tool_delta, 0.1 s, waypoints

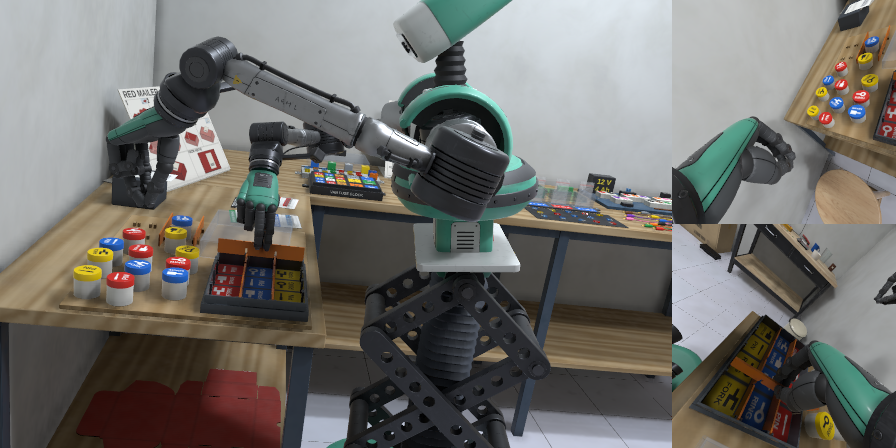R -91 413 1219, -1 100 -3, 4 -3 -100, 0, tips 15 38 124, 24 51 125, 6 52 125, -11 42 56, -22 42 51. L -229 252 884, -1 100 0, 86 1 -51, 0, tips 16 -42 124, 24 -51 125, 7 -51 125, -10 -41 60, -22 -40 54. Camera 1298, 4 28 96, 99 -13 0

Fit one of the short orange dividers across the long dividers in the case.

R501499509498499499500t501514495i498493497m499493496r500500500l501499501 L500500499t501497499i499502499m499502499r500500499l501500500
